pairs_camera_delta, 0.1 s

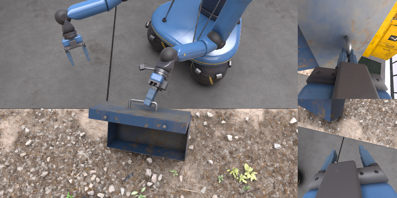R -356 -200 1212, 23 85 47, -91 36 -20, 72. L -4 17 993, -41 91 -6, -21 -16 -96, 12. Camera 1267, 1 -49 -87

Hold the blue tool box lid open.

R: position x=+0 y=-2 z=-2 rotation rx=-0.2 ry=-0.1 rz=+0.1 | L: position x=+10 y=-36 z=+13 rotation rx=-1.0 ry=+0.5 rz=+1.1 grip=-12
